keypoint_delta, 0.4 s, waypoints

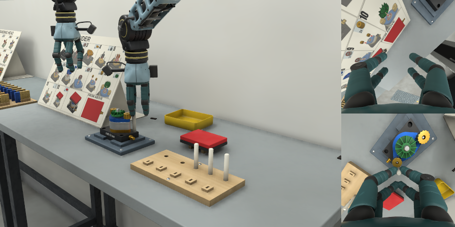R -87 280 946, 1 100 3, -1 -3 100, 2, tips 18 -8 130, 19 10 131, -19 5 130, -19 -4 130. L -316 188 1131, 0 100 0, -13 0 -99, 44, tips 19 30 131, 19 -30 131, -19 -31 131, -19 30 131. Base. Camera 1258, 0 29 96, 100 1 0

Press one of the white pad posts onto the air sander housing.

R500510499501500505501500496t500526484i500460468m500465471r500535470 L500500500501500505499500496t500499500i500500500m500500500r500500500 B500500500
